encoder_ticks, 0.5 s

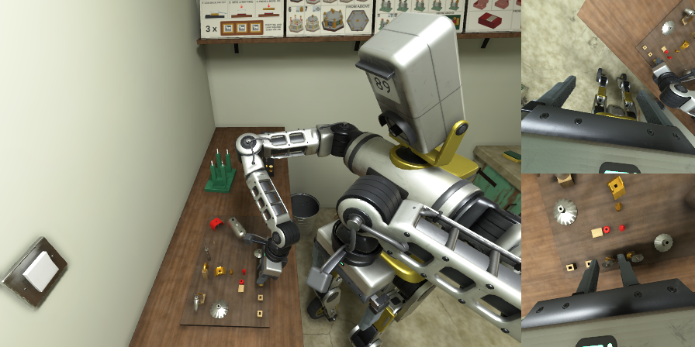R joints 89 26 -116 112 -120 76 125, 412 -111 79, 30 -17 -94, -50 -87 0, 34. L joints 119 40 -91 107 117 -100 69, 379 140 378, 0 0 -100, 0 -100 0, 110. Torso joints 476. Base. Camera 596 275 809, -36 -71 -61, -88 47 -3
3061,2345,726,3326,686,2917,3467,34,3401,2500,1015,3260,3376,907,2835,110,476,0,0,2048

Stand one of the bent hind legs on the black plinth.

3061,2345,726,3326,685,2917,3468,22,3401,2499,1015,3260,3376,907,2835,110,476,0,0,2048
